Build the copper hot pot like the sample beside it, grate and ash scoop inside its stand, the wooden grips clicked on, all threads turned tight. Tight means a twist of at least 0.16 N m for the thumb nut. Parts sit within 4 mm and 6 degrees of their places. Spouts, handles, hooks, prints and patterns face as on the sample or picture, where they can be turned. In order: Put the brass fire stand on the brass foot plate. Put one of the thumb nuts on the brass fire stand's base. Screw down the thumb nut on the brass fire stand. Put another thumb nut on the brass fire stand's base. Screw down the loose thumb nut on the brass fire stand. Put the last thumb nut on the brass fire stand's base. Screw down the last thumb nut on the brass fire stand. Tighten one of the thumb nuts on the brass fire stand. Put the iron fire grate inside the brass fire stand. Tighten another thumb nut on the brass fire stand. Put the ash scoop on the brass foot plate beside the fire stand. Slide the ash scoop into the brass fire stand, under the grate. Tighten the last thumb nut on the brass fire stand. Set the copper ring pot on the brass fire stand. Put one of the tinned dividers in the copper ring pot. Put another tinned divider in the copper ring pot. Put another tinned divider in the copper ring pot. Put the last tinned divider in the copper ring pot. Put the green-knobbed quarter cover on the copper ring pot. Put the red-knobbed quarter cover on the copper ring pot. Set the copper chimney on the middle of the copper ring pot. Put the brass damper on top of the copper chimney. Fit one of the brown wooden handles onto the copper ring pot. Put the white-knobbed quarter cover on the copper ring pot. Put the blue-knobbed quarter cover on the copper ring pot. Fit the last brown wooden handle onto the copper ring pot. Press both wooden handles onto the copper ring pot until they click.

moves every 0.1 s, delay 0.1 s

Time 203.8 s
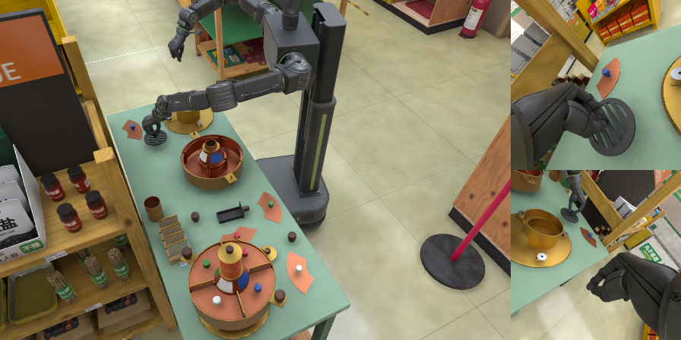C548 R419752660500600500432500427000t508540602i518539604m505537558r492534551l482533546e489699727 L401777562500600500598500483007t512473604i520453605m505454605r492465549l482465544e482700520

L534457546500484500500t500490497i499505498m500506497e499468511
L539470554500481500500e493476521
L542481558500479500500e488482530
L543490560500479500500e485487537
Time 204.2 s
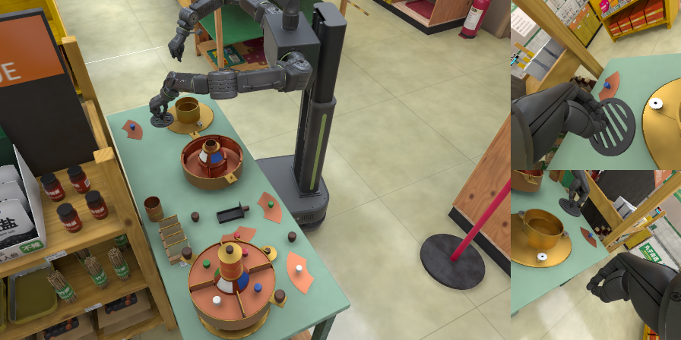C548 R419752660500600500432500427000t508540602i518539604m505537558r492534551l482533546e489699727 L411763574500600500600500498007t512473604i520454605m505454605r492464547l481465543e482689522

L543496559500479500500e483492544
L540501555500481500500e483498546
L535504547500483500500e485502543
L528506536500487500500e488505536
